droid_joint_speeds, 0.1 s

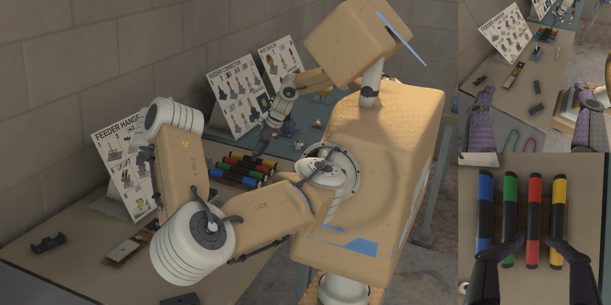R joints 92 58 -121 68 -42 6 -164, 492 -526 73, 35 0 -94, 1 -100 0, 34, tips 0 -26 146, 0 25 147. L joints 103 79 -64 128 -63 33 -172, 343 238 403, 31 -71 -63, -91 -42 2, 126, tips 0 75 146, 0 -74 147. Torso joints 589. Base. Camera -205 1060 894, 41 -81 -43, -88 -47 4

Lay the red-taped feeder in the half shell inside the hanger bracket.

[-0.07, -0.03, 0.00, -0.06, 0.06, 0.01, 0.00, 0.72, 0.000, 0.000, 0.000, 0.000, 0.000, 0.000, 0.00, 0.00, 0.00, 0.00, 0.00, 0.00, 0.00, 0.00, 0.000, 0.000, 0.000, 0.000, 0.000, 0.000, 0.000, 0.000, 0.000, 0.00]
